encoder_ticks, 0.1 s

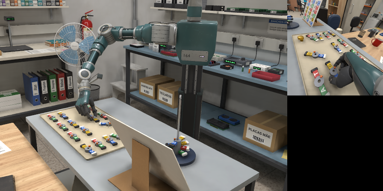R joints 98 106 -135 97 141 -25 -44, 342 -455 870, 2 42 -91, 100 -5 1, 20, tips 15 22 124, 15 71 126, 6 44 74, -10 40 67, -21 39 60. Torso joints 763. Base. Camera 1581 106 1457, -92 -22 -33, -24 97 2
3159,3255,508,3149,3657,1761,1549,20,15,22,124,15,71,126,6,44,74,-10,40,67,-21,39,60,763,0,0,2048

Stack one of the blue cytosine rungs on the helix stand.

3161,3253,504,3148,3659,1763,1548,12,15,28,124,15,65,126,6,44,74,-10,40,67,-20,39,60,763,0,0,2048
